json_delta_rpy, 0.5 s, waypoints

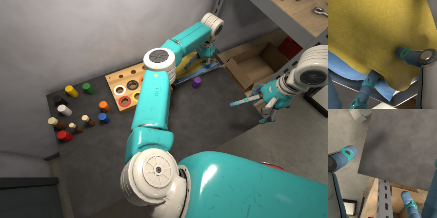R 370 1 171, 1 0 -100, 95 30 1, 92, tips 0 -53 123, 96 0 108, 0 52 123, -96 0 109. L 634 215 30, 9 -9 -99, 73 69 0, 33, tips 0 33 123, 96 0 108, 0 -14 123, -98 0 107. Base. Camera 53 261 642, 40 9 -91, 30 -95 4

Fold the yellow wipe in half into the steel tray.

{"right": {"position": {"x": -0.1, "y": -0.1, "z": 0.0}, "thumb": {"thumb_x": 0.0, "thumb_y": 0.0, "thumb_z": 0.4}, "index": {"index_x": -0.3, "index_y": 0.0, "index_z": 0.3}, "middle": {"middle_x": 0.0, "middle_y": 0.4, "middle_z": 0.0}, "ring": {"ring_x": -1.0, "ring_y": 0.0, "ring_z": -0.6}}, "left": {"position": {"x": -0.1, "y": -0.2, "z": -7.2}, "grip": 0.27, "thumb": {"thumb_x": 0.0, "thumb_y": -0.1, "thumb_z": 0.0}, "index": {"index_x": 1.6, "index_y": 0.0, "index_z": -1.6}, "middle": {"middle_x": 0.0, "middle_y": 0.1, "middle_z": 0.0}, "ring": {"ring_x": -0.4, "ring_y": 0.0, "ring_z": -0.8}}, "base": {"forward": -0.2, "left": 0.0, "turn_left": 0.0}}
